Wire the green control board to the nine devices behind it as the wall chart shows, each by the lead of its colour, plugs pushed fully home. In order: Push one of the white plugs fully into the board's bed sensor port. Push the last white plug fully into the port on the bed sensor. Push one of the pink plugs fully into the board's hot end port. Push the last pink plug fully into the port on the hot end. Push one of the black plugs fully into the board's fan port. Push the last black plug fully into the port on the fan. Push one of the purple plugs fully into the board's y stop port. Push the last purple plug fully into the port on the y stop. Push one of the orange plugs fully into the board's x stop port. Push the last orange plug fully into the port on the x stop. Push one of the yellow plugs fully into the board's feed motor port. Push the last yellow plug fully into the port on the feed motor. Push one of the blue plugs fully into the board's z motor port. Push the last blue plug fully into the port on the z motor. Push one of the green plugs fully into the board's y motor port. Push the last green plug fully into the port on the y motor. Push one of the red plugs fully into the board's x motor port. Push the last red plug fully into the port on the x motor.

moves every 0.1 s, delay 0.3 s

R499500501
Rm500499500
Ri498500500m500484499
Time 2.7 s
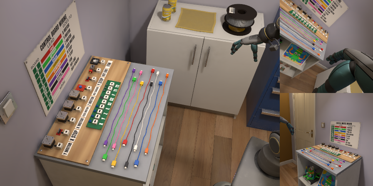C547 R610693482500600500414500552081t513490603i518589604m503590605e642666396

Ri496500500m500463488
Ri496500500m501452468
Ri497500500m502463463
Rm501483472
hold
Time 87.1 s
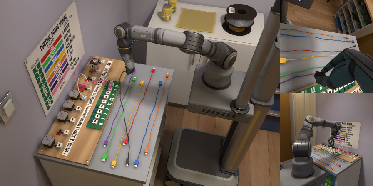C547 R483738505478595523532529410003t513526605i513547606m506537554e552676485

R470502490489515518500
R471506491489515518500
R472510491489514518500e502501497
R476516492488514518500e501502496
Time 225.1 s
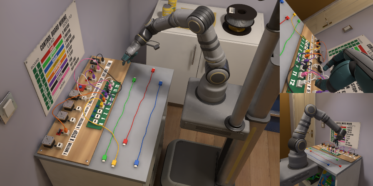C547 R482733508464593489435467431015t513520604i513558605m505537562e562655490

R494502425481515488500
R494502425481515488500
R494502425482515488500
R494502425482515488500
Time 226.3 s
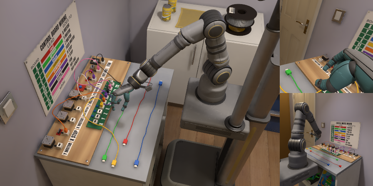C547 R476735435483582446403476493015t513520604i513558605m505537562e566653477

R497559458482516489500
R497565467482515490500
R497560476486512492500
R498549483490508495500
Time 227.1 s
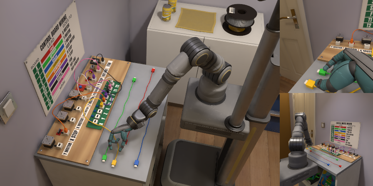C547 R474762409482565426403499523015t513520604i513558605m505537562e549670455

hold
hold
hold
hold
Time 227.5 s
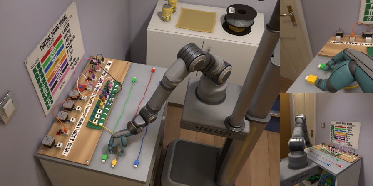C547 R474765408481565426403500525015t513520604i513558605m505537562e548672454

R500499502
hold
R500498502
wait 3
R499503495
R498506489
R497509485499500501500
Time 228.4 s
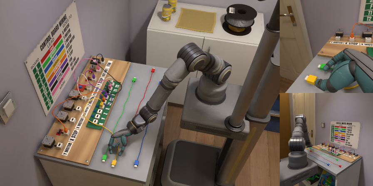C547 R474765408481565426403500525015t513520604i513558605m505537562e548671454

R497510484
R498514487
R498515491e497515487
R499513496
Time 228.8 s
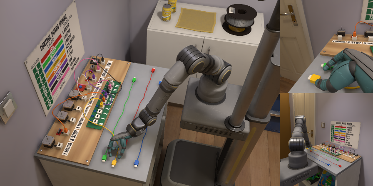C547 R473767404481564426403500525015t513520604i513558605m505537562e547674452

hold
hold
R500501501t499503500i500497500
Rt499505500i500495500
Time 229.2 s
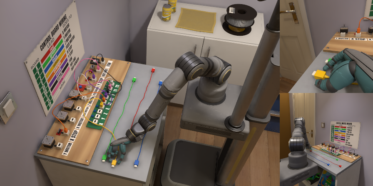C547 R472771402481564425403500525015t513520604i513558605m505537562e546678449

Ri500495500
Rt499505500i500494500
Rt499504500i500494500
Rt499504500i500494500
Rt499501499i500497499
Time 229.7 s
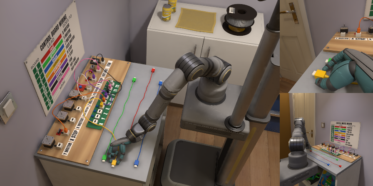C547 R472771402480564425403499525009t514524605i513554606m505537562e546678448

Rt500505498i501494497m500500499
Rt500509497i501490496m500500497
Rt500512496i502489496
Rt500511497m500500497
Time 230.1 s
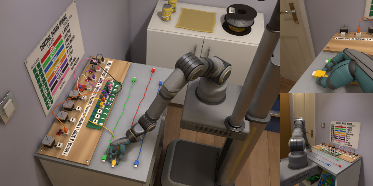C547 R472771402480564425403499525006t514525604i513551605m505537562e546678448

Rm500500497
Ri501490497
hold
Rm500500497
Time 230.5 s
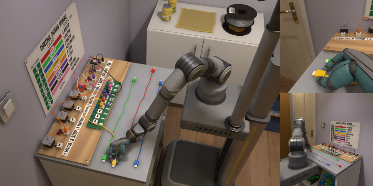C547 R472772402481564425403500525005t514526604i514551605m505537559e546678448

hold
hold
R499485502502499500500m500500498
R498469504504497502500
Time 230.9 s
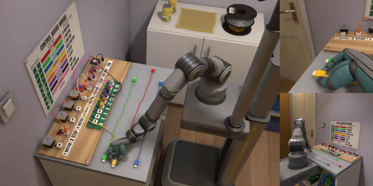C547 R472771402481564425403499525005t514526604i513551605m505537556e546678448

R495455507508494505500t500509498i501491498m500501498
R493450511512490507500t500505499i501495499
R490450514515487509500t500504499m500500501
R488451517517485510500i501495498
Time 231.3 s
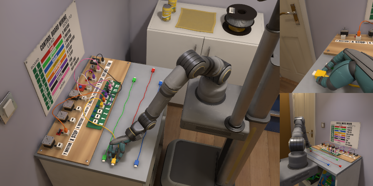C547 R472763403481567428402496521006t513526604i513551606m505538553e549673451

R487451518518485511500m500499502
R486452519518485511500m500500502
R486453520518485511500
R485455522518485511500
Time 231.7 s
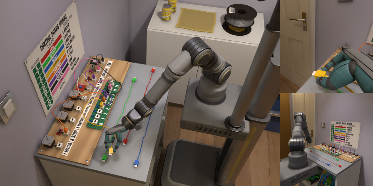C547 R469750407484576437401485506006t513525604i513551605m506537554e553665459

R482459526518485511500e501489535
R479464530518485511500e496493535
R475472535518485511500
R473480539518485511500
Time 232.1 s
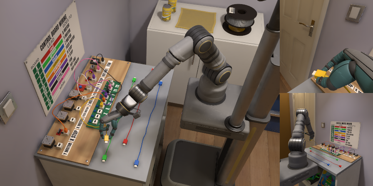C547 R464736413484585450404474486006t513525604i513551605m506537556e555660470

R472489542518485511500
R472496542518485511500
R472499543519485511500t501507499
R472500542519485511500t501508498i501494498m500500499
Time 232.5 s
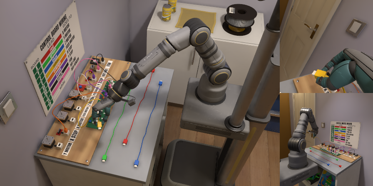C547 R455729427480592466413467463006t513525604i513551605m506537556e553659478

R472500542518485511500t501509498i501492498
R472500542518485511500t501509497i501491497m500500498
R472500543518485511500t501510497i501490497m500500498
R473500542518485511500i502489497
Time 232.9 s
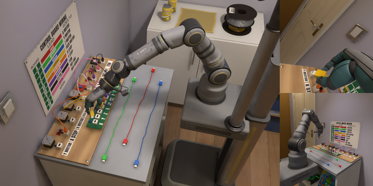C547 R447729438474594480423467445006t514526604i513551605m506537555e548662480

R473500542518485511500t501510497
R473500542518485511500
R472502542518485511500
R473505542518485511500
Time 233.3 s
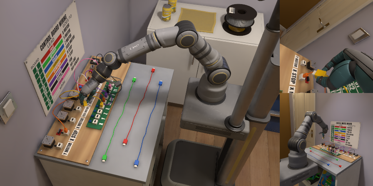C547 R438729452465593493437471428005t514526604i513551606m506537553e543666482

R475514538518485511500
R479524534518486511500
R485535524518486511500
R491543515518486511500
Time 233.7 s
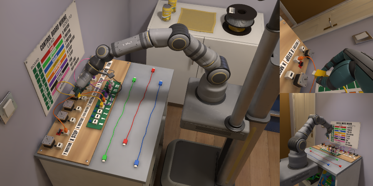C547 R430730465455589505453481414005t514526604i514551606m506537553e536672485

R496550508516487510500
R499554503513489508500t501507498i500493497e488519511
R501551501509492505500t501504499i500496499e489520512
R501544501m500500501
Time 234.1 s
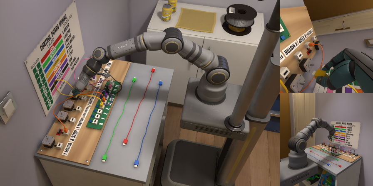C547 R425745471442580514470495405005t514526604i514551606m506537553e532679488

R501529501m500500502
hold
hold
hold
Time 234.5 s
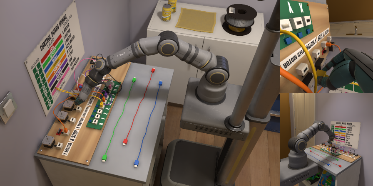C547 R425758471439578515476500403006t514526604i513552606m506537554e528685491

hold
hold
hold
hold
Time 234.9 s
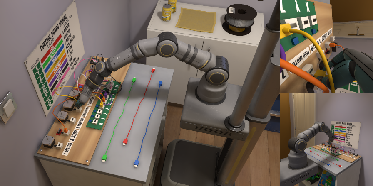C547 R425758471439578515476500403006t514526604i513552606m506537555e528685492

R501499500
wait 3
R501503500499497502500
R501505499497495503500
R501504500497495503500
R501502500
hold
hold
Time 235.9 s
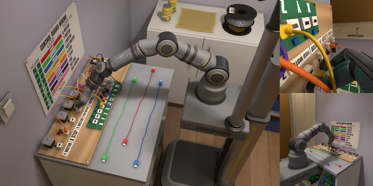C547 R426760471437577512479498402006t514526604i513552606m506537555e528687494

hold
hold
R500499501500501501500t500505499i501494498m500500501
R500500501
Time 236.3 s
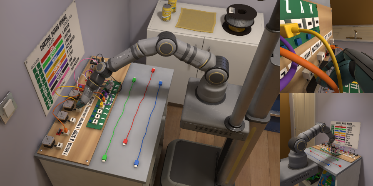C547 R426760471436576510481497402006t514526604i513552606m506537555e528687495

R500501501
R500503501499502501500
R500503500498506501500
R500503500497509501500
R500502501497502500500
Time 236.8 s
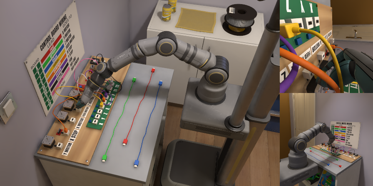C547 R425760471435575511480497402006t514526604i513551605m506537556e528687495

R501502503497493499500
R500502503497493499500t501507498i501493498m500500499
R500503502498498499500t501508498i501492498
R500502501499502499500t502509497i501491497m500500498
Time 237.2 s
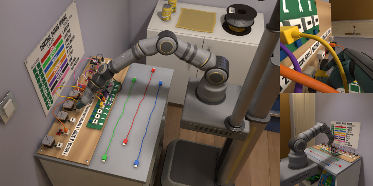C547 R426761471435575511476494403006t513526604i513551605m506537556e528687496

Rt502510497i501489496m500500498
Rt503511497i502488496
hold
hold
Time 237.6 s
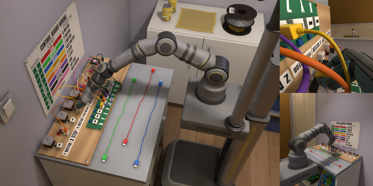C547 R426761471436576509478492403005t513526604i513551605m506537554e528688496

R500502501499504499500t502513496i502487495
R500503501498507499500
R499503501497508498500m500501499
R500503502497506498500t503513496
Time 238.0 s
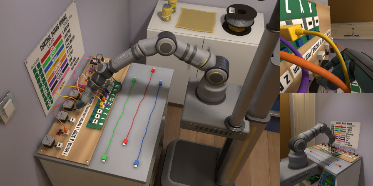C547 R426761471436576509477492403005t513526604i513551605m506537553e528688496

R499504502497501498500
R500504502497497499500
hold
hold
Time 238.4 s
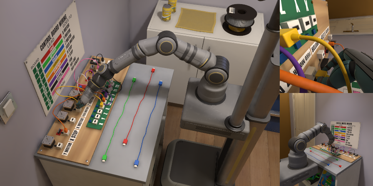C547 R426761471438578511470490405005t513527604i513551605m506538553e528687496

hold
hold
hold
R499504500501501498500
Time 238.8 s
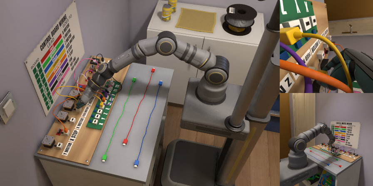C547 R426761471438578508473488405005t513527604i513551605m506538553e528688497

R499504499502503497500
R499505499501504497500
R499505500
R499506501500500499500
R499506501500496499500t505513496i502487496
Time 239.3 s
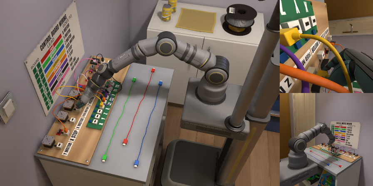C547 R426762471439579510470489405005t512527604i513551605m506538553e528688496

hold
hold
hold
hold
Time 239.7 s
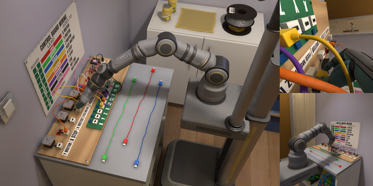C547 R425762471440579509472489405005t512527604i513551605m506538553e527688495

hold
R500506500501501499500t506514495i503485494
R500506500501503499500t506515495
R500507500501504499500i503484494
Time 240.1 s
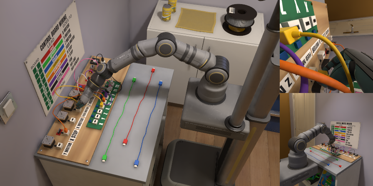C547 R425762471440579508473489404005t512527604i513551605m506538552e527689495

hold
R499507500500500499500
R499507501500496499500
hold
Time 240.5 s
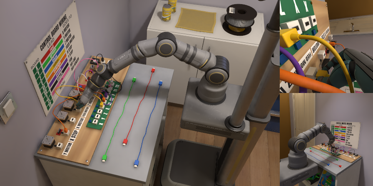C547 R426762471440579511470490405005t513527604i514551605m506538553e527688495

hold
hold
hold
hold
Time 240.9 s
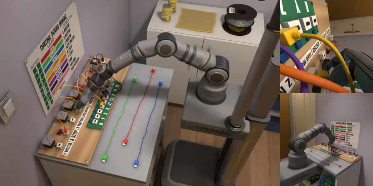C547 R426762471440579509473490404005t513527604i514551605m506538553e527689495

R499508501500499500500t506521492i503479491
R499510501499498500500t507522491i504478490
R499510501i503477490
R500509501
hold
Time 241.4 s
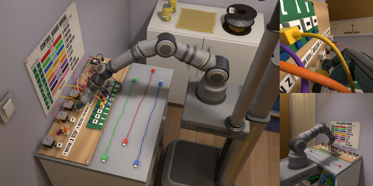C547 R425763471439579509473490404005t513528604i514551605m506538553e527689495

hold
hold
R500505499503497498500t507518493i503479491
R500502499506495498500t506513496i502485495
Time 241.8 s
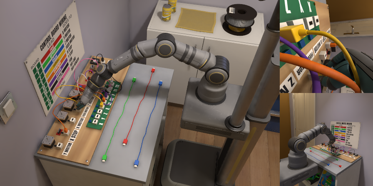C547 R425763471439579507474489404004t513528603i514551605m506538552e527690496

R499502498506496498500t502504499i501495499
R499502499504497498500t499500500i501500500
Rt499499500i500501500
Rt500499500i500502500
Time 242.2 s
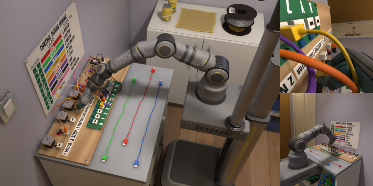C547 R425763471440579509478494403006t513527604i514552606m506538552e526690494

Ri500502500
R502497499
R510486498t501500499
R519472498501498498500t501499499i500502500
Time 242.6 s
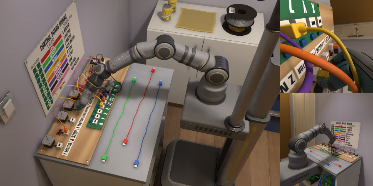C547 R425764471441580509479495402009t512525604i514554606m506538552e526690493

R526460500504494494500t500496500i499504500m500499504
R530454504508489489500m500498506
R531453509510486485500m500498506
R532453514512485482500m499499506
